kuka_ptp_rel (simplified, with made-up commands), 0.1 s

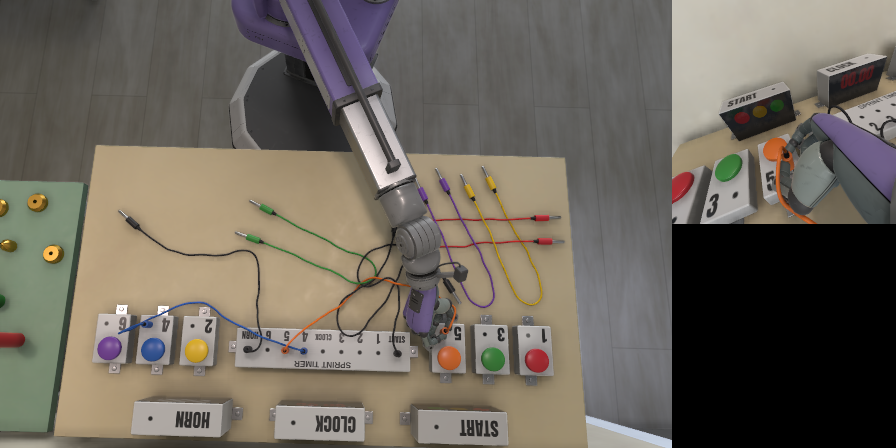R joints -46 86 151 -15 -34 87, 613 592 68, 8 75 -66, 97 -21 -12, 0, tips 17 37 103, 19 58 104, 7 32 73, -8 28 67, -17 30 57. Torso joints 528. Base. Camera 719 388 1120, -21 -9 -97, -38 92 0

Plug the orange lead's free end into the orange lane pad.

GRIP(0.1)
SET_ring({ring_x 0.1, ring_y -0.1, ring_z -1.7})
